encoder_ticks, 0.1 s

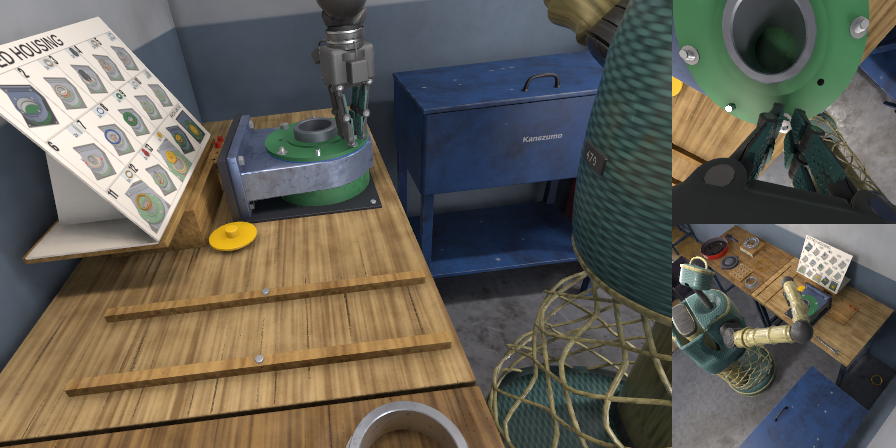R joints 133 47 55 128 -68 -73 -52, 557 -164 992, 0 0 -100, -86 -52 0, 13. Torso joints 564. Base. Camera 481 559 1266, 14 -82 -55, -99 -11 -9
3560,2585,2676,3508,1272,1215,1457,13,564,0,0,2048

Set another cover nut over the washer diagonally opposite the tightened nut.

3556,2585,2671,3510,1265,1221,1459,8,564,0,0,2048
